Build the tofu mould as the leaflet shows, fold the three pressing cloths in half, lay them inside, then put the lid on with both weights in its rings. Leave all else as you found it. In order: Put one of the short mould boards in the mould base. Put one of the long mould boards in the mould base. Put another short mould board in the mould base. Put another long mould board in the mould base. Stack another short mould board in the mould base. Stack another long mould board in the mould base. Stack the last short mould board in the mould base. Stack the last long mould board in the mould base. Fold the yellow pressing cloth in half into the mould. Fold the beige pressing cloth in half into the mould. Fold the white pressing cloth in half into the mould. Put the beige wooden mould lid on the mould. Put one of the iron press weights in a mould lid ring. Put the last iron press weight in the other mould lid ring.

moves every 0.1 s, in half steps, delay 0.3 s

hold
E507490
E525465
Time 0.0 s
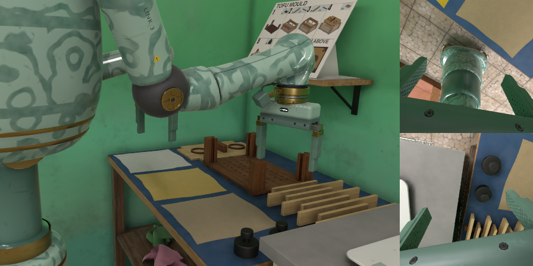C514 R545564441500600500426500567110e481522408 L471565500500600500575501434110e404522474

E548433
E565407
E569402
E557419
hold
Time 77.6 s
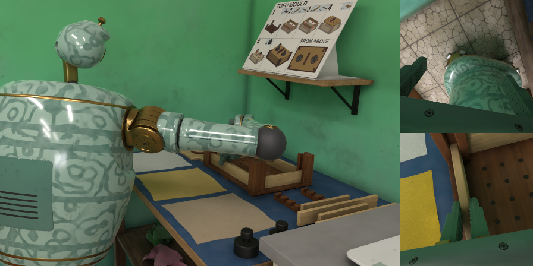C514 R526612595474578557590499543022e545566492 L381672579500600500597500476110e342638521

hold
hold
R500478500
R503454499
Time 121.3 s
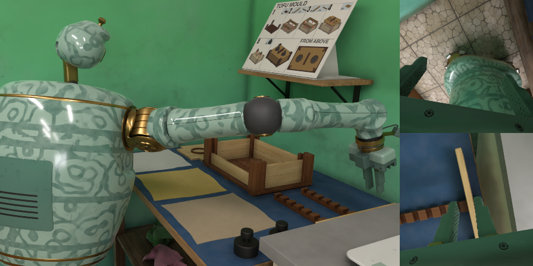C514 R621596493529595515543501410023e535543466 L381672579499600500597501476110e342638521

R501540498
R501544498
R501544498
R501546498
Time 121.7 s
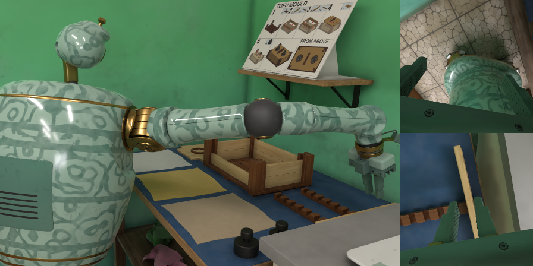C514 R621601493529595515543501410023e535545466 L381672579500600500597500476110e342638521

R500544500
R498534499
R498524499
R498512499
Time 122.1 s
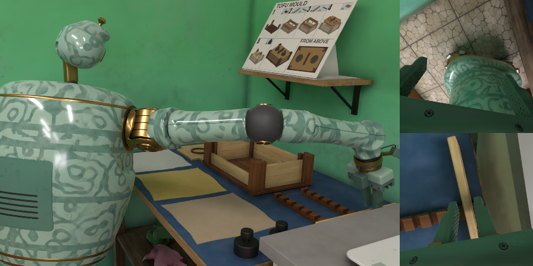C514 R621612493529595515543501410023e536549467 L381672579500600500597501476110e342638521

hold
hold
R500498500500500500477
hold
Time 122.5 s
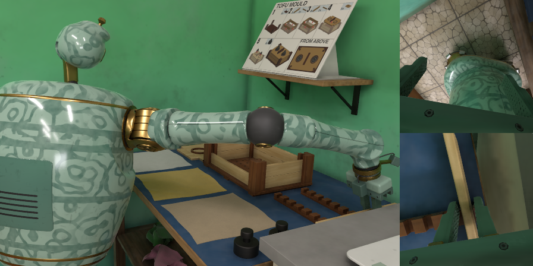C514 R621615493529594515543501410023e537550467 L381672579499600500597501476110e342638521

hold
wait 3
R498480499e497500493
R498458499
R495434504
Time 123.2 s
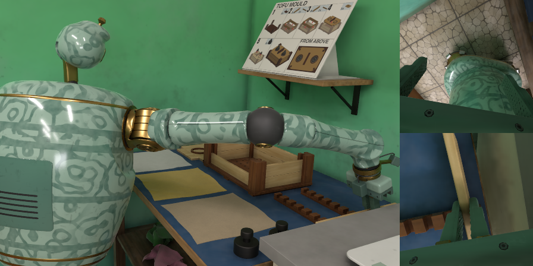C514 R621615493529594515543501410011e537550467 L381672579499600500597501476110e342638521

R488420512
R477416526500496500500
R468418534500494500500
R460430544500488500500
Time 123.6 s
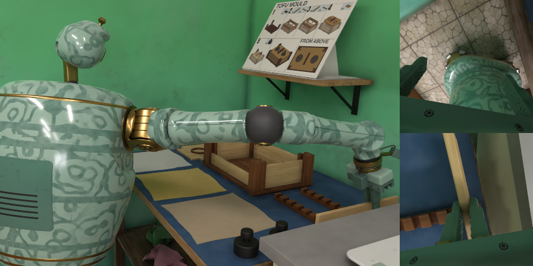C514 R621608493529594515543501410011e536548466 L381672578499600500597501476110e342638521

R454444550500482500500
R448462555502476501500
R440476562502470501500e488492486
R437486567502464501500
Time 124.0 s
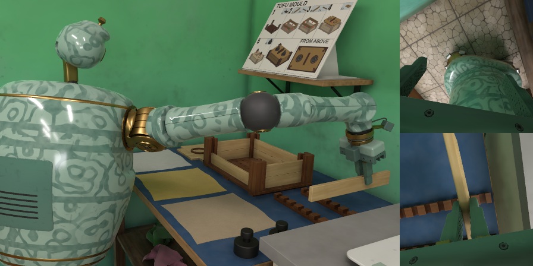C514 R614590502529594516549500413011e531538463 L381672579499600500597501476110e342638521

R436490569502464501500
R434494568501464503500
R433498570499466502500
R432500571500466500500
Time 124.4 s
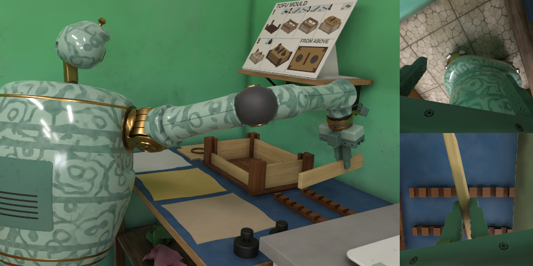C514 R603585513526594521564499423011e529536461 L381672579499600500597501476110e342638521

R432500571502466501500
R432498571502466501500e512510512
R432500571501466503500
R432500571501466503500
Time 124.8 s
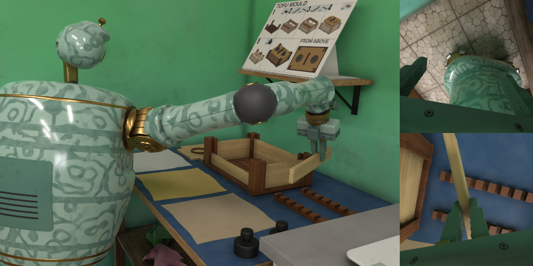C514 R588585529520594527583499444011e529535461 L381672579499600500597501476110e342638521

R433500570502466501500
R431498568500466500500
R431498568500464500500
R433500570500466500500
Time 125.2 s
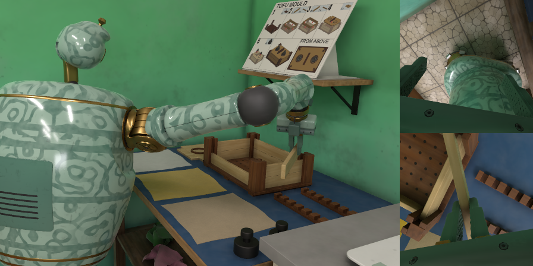C514 R576585543513595530593499463011e532537464 L381672579499600500597501476110e342638521

R433500570502466501500e529532545
R433498570502466501500e531540553
R433498570500466500500e533554562
R436500564500468500500e532574571
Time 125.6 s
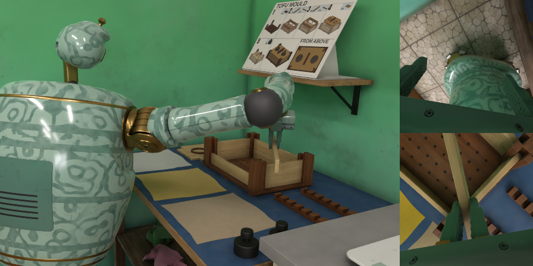C514 R560585559505595532599499490011e538541474 L381672579499600500597501476110e342638521

R444500560500470500500e530618586
R445500558502472501500e518630606
R438496565502470501500
R431498568500470500500
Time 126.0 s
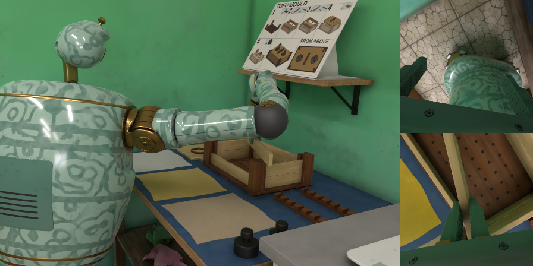C514 R546585573497595532599499513011e544558488 L381672579499600500597501476110e342638521

R429500569501470498500
R438506561501476498500
R454506547500484500500
R471504529500492500500
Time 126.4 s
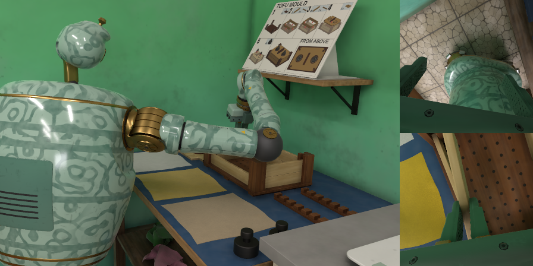C514 R534585586490595531594499534011e544572510 L381672579499600500597501476110e342638521

hold
hold
hold
hold
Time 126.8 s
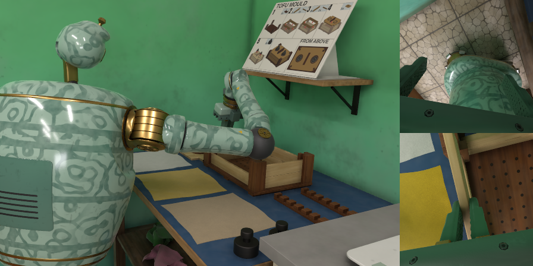C514 R525587595487595529590499543011e543574519 L381672579499600500597501476110e342638521

R503502495
R506506490499500502500
hold
hold
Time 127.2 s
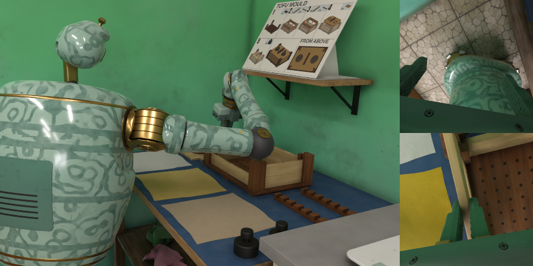C514 R525587595487595530590499543011e543574518 L381672579499600500597501476110e342638521

hold
R499500497500502500500
R499500495
hold
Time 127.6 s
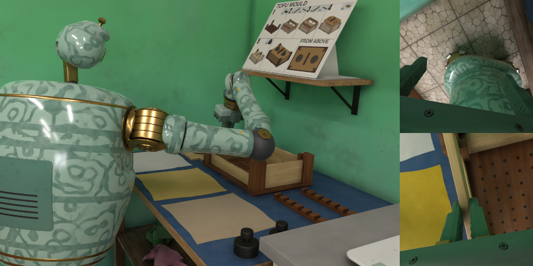C514 R526587594486595529590500543011e543574517 L381672579499600500597501476110e342638521

hold
hold
R500498500499500497500
R499500502
R499502502
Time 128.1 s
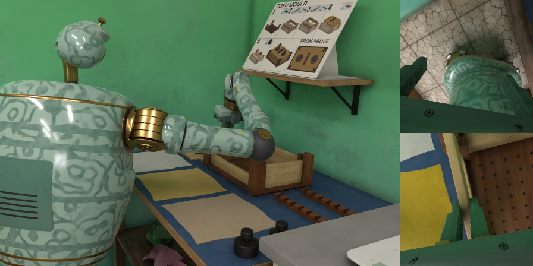C514 R526588593486595530591500543011e543574516 L381672579499600500597501476110e342638521

R500504500
R501504498
R499504497
R498506499
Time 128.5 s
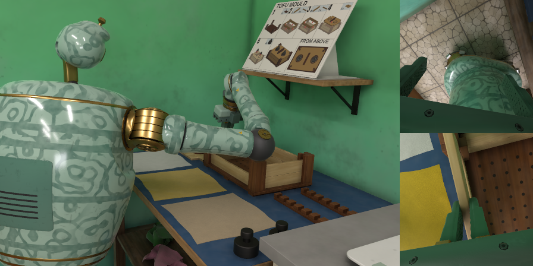C514 R526588594488595529590499543011e543574517 L381672579499600500597501476110e342638521

R500506500
R500508500
R498508499
hold
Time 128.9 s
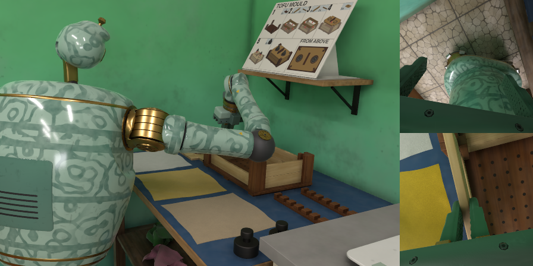C514 R526590593488595529590499543011e543575516 L381672579499600500597501476110e342638521

hold
hold
R501504498
R501508498
R501514498
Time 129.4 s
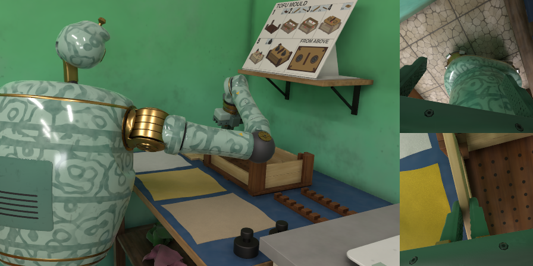C514 R526591593488595529591499542011e543575516 L381672579499600500597501476110e342638521

R500518500
R500524500
R500530500
R500532500e496524491
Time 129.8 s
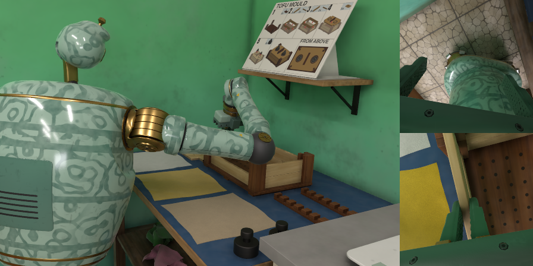C514 R526593593488595529590499543011e543576515 L381672579499600500597501476110e342638521

R500530500
R501524498
R501514498
R501508498500502500500
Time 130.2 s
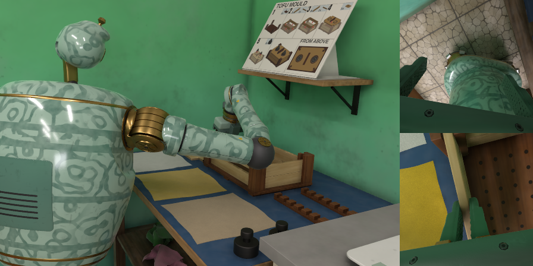C514 R526600594488595530590499543011e542579514 L381672579500600500597500476110e342638521

R500508500
hold
hold
hold
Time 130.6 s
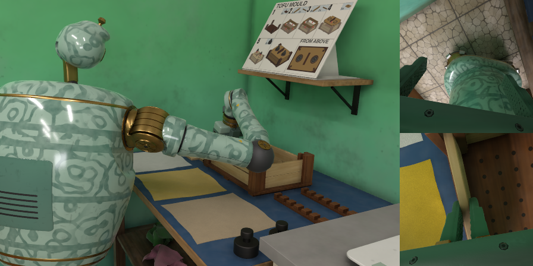C514 R526603594487595529591499542011e542582512 L381672579500600500597500476110e342638521

R501500498500500500515
hold
hold
R498498499
R498488499
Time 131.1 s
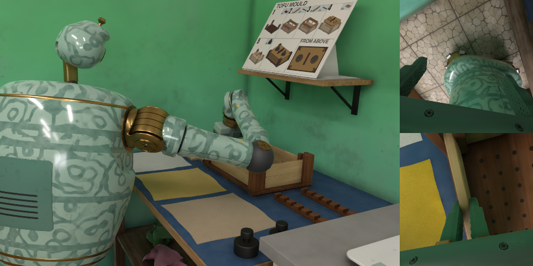C514 R526603594487595529591499542016e542582512 L381672579500600500597500476110e342638521

R500470500
R500450500
R500436500
R500444500
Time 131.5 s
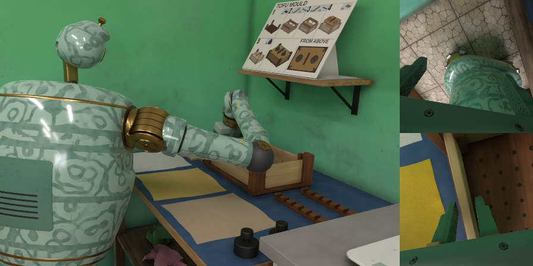C514 R526602594487595529591499542026e542581513 L381672579499600500597501476110e342638521

R500470500
hold
hold
hold
